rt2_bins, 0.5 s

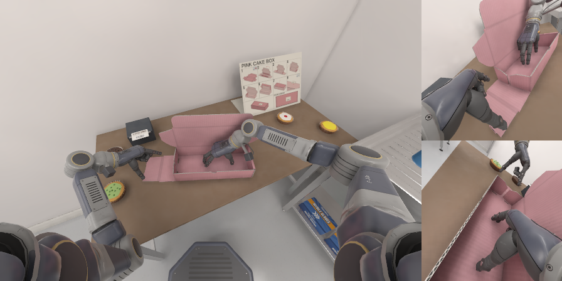R 484 -39 14, -3 3 -100, -4 100 3, 96, tips 16 -14 122, 24 106 124, 6 110 125, -10 40 66, -21 39 60. L 448 251 64, 3 -42 -91, -85 47 -25, 72, tips 15 13 123, 15 -106 124, 6 -43 74, -10 -40 66, -22 -39 61. Base. Head 0 50. Camera 106 0 629, 64 0 -77, 0 -100 0

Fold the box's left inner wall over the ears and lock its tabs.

0 128 128 128 128 128 128 16 127 129 128 128 128 128 128 121 128 128 128 128 128 128 128 128 128 128 128 128 128 63 128 128 128 128 128 128 128 128 128 128 128 128 128 128 128 128 128 128 128 128
